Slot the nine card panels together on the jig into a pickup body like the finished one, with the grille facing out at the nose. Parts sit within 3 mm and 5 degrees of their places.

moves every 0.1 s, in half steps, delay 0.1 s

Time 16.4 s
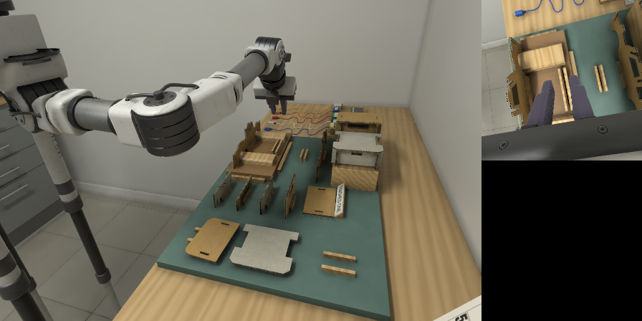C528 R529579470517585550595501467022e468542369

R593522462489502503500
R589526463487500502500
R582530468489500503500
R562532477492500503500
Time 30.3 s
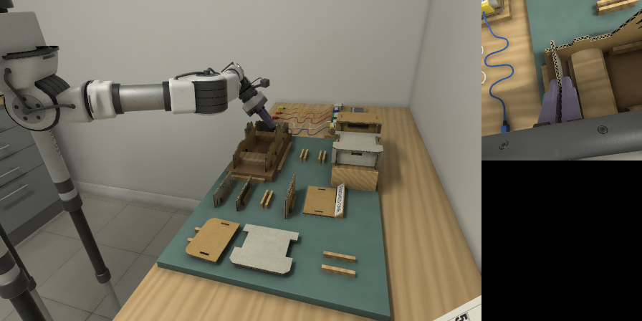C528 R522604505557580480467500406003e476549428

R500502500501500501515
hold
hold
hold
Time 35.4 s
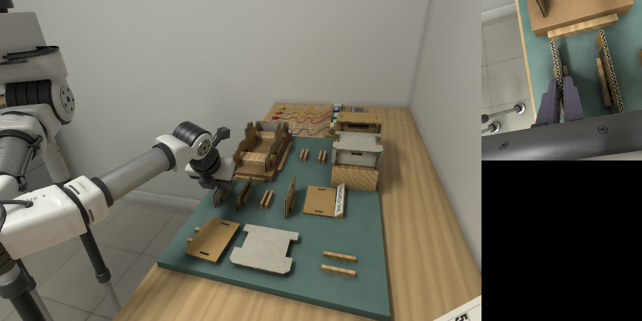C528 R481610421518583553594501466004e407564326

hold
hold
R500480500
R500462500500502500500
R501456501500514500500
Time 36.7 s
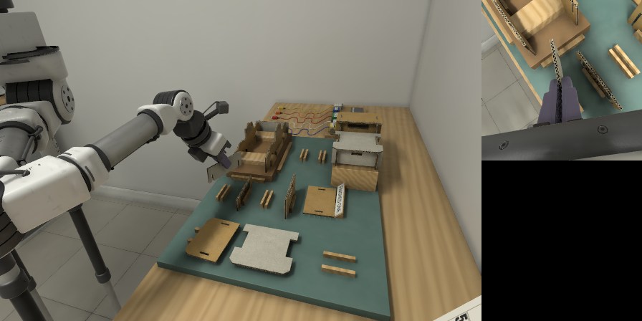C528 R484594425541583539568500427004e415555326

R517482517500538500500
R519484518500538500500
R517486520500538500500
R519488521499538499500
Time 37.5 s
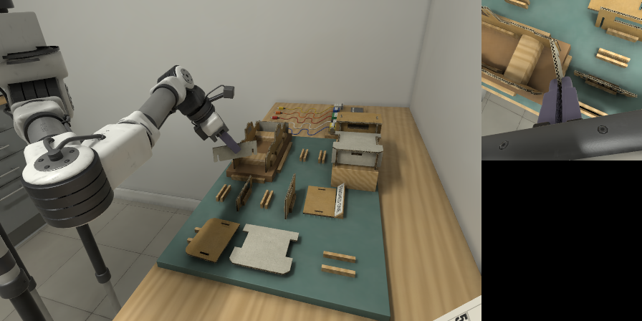C528 R492589433555583511519500402004e443551341

R520496522500538500500
R520498522500538500500
R519500521499538501500e557478559
R519504521499536501500e552460559
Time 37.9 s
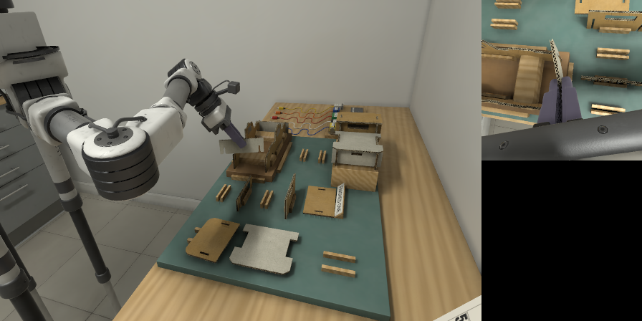C528 R497588438556583495491500400004e456548353

R517506522500534500500e545454557
R514512520500526500500e533468546
R511516514500518500500e522482532
R507514507e510488518
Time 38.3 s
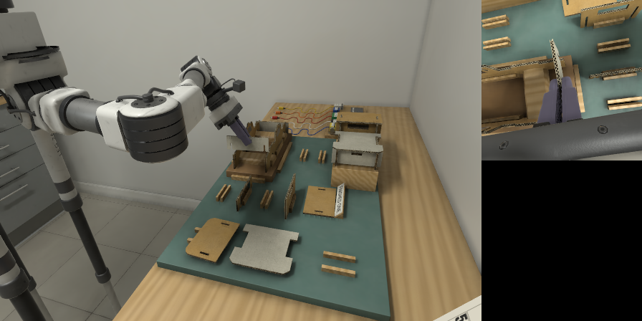C528 R500590442553583482469500405004e464541363

Re503496506
R500500500500500500500
hold
hold
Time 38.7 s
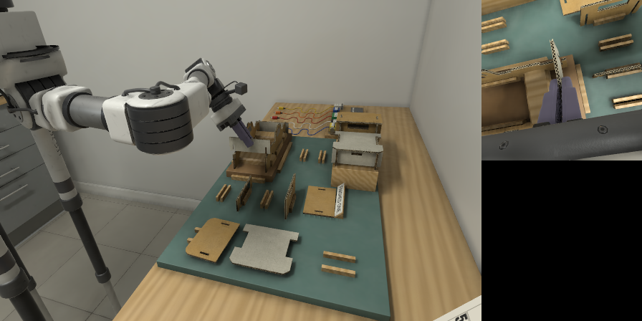C528 R501591443553583481467500406004e464541364

R499506499e499490499
R500512497503500500500e496482496
R501520499e497480497
R500528500e500492500
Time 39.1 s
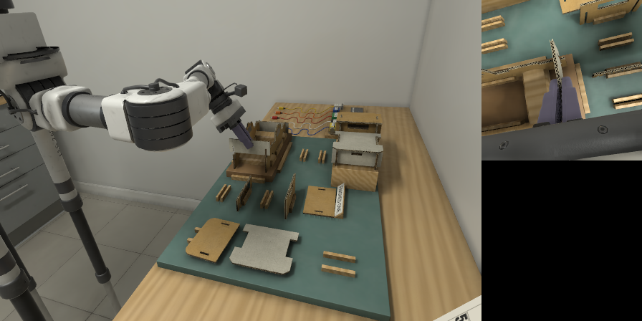C528 R501593442553583482467501406004e464538363

R500534500
R500534500
R500532500
R499532501
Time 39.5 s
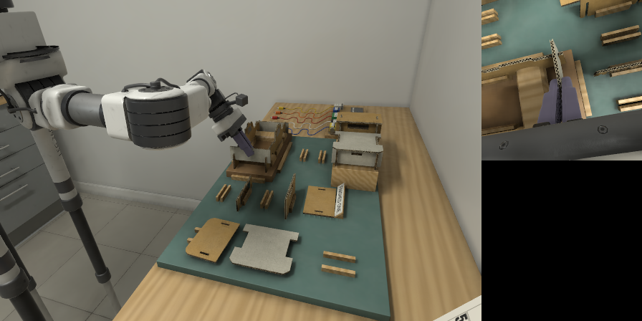C528 R501600442553583482467501406004e464540364

R500524500
R500512500
hold
hold
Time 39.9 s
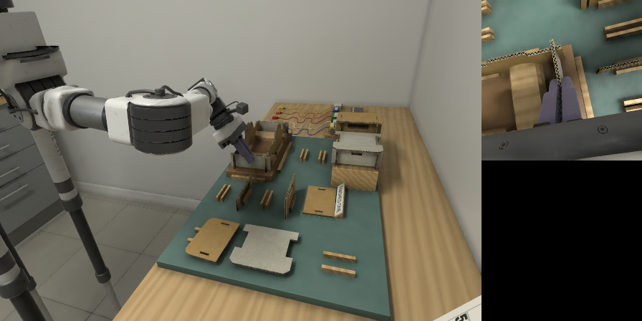C528 R501604443553583482467501406004e464542364

hold
R500502500500500500514
hold
hold
hold
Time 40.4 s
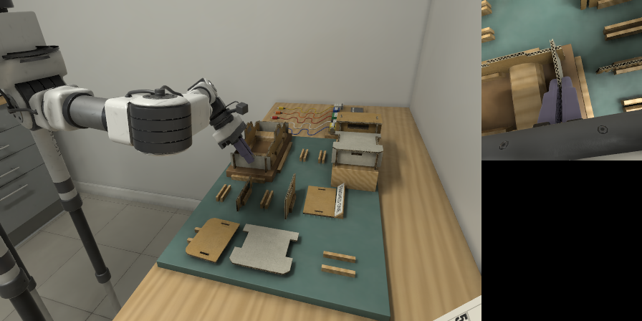C528 R501604443553583482467501406006e464542364

hold
hold
hold
hold
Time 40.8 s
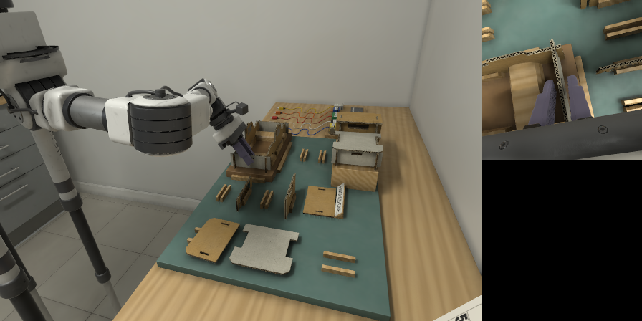C528 R501604443553583482467501406018e464542364

R500478500
R499452496
R498430479500500503500
R494426458500500506500
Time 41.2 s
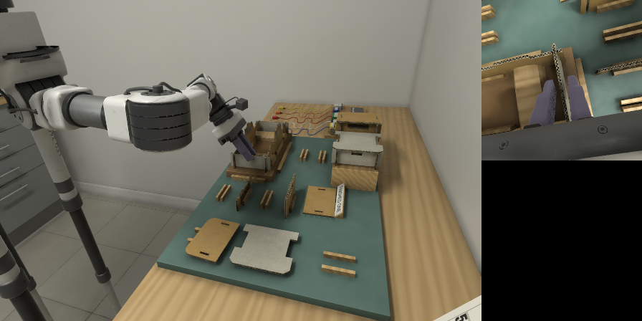C528 R501597442553583482467501406018e463538362

R492444431502500507500
R490470410502500507520
R489492400502500507500
R486504397503500506500
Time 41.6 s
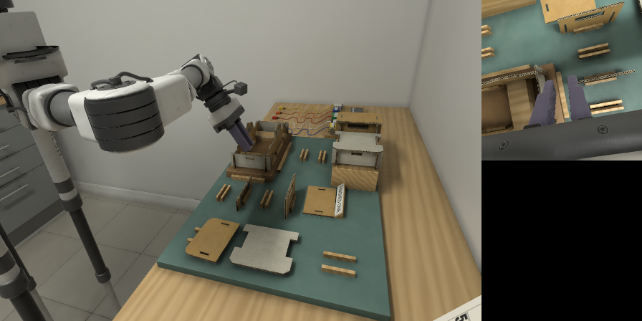C528 R499587426549586483467500406018e449534346

R486514400503500506500
R486522400502500507500
R487528401502500507500
R489534403502500507500
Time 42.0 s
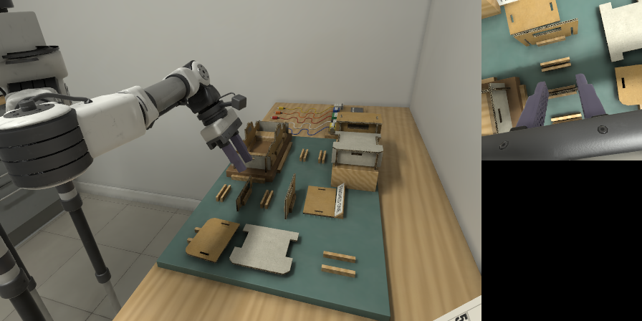C528 R496590404545588485467500406038e428537331

R487540407502500507500
R489544414502500507500
R492542439
R497536463500500503500
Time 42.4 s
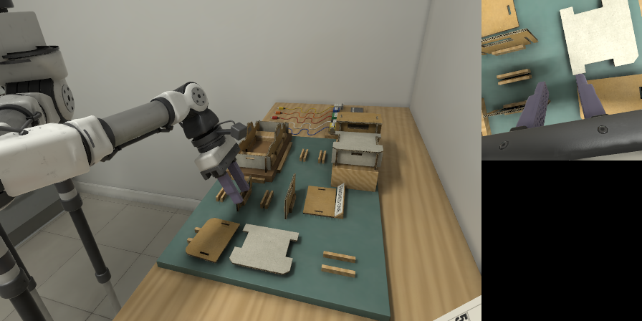C528 R493599385540591486467500406038e411542324

R497522483
hold
hold
hold
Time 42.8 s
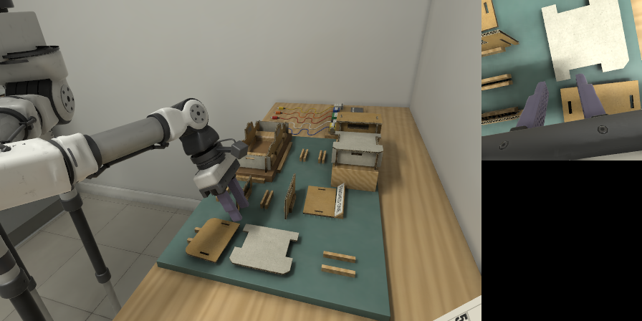C528 R492603382540591486467500406038e409543324

R503524500500502500500
R504546499
R503550500
R501538501
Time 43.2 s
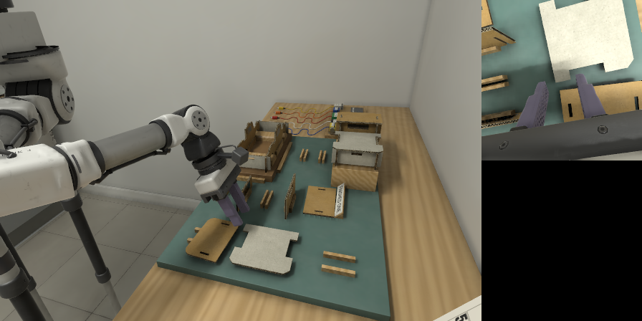C528 R493609382539591486466500406038e410547324

R499522501
hold
hold
R500500500500500500479
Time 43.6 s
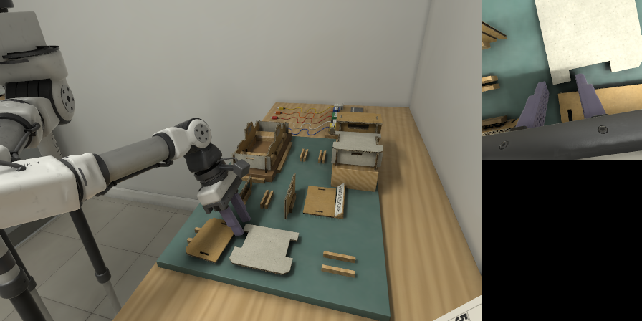C528 R493613382540591486466500406038e410549324

hold
hold
hold
hold
hold
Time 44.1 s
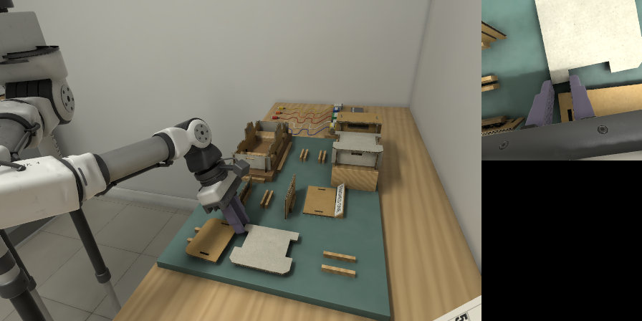C528 R493613382540591486466500406022e410549324

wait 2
R501482501
R500462506
R498440525
R498446534
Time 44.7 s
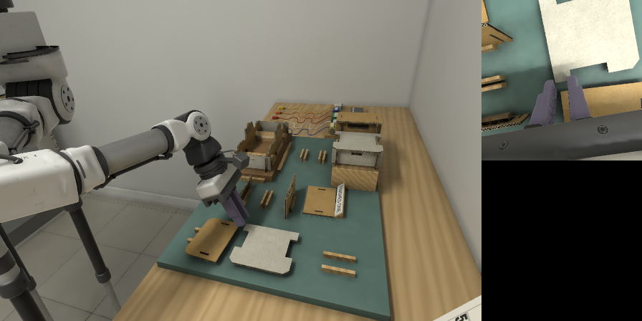C528 R493606384540591486466500406017e411545324

R499472521
hold
hold
R500500494503500508521
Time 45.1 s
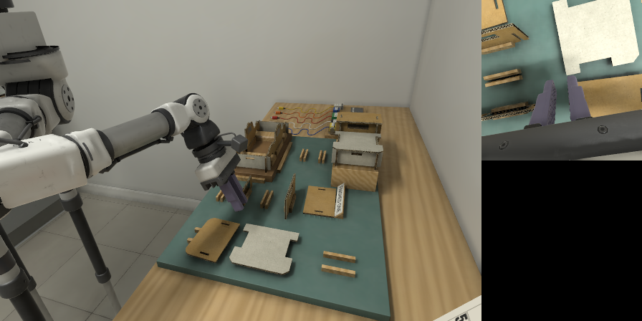C528 R493602387539591486466500406017e414543325

R500498489506500517500
R501498484509502525500
R501500482510502530500
R500504483509502525500
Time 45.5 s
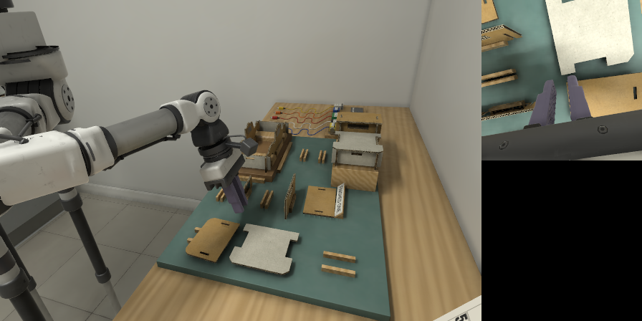C528 R493602384524597491465500406032e415542325

R501506487507500518500
R501504493
hold
hold
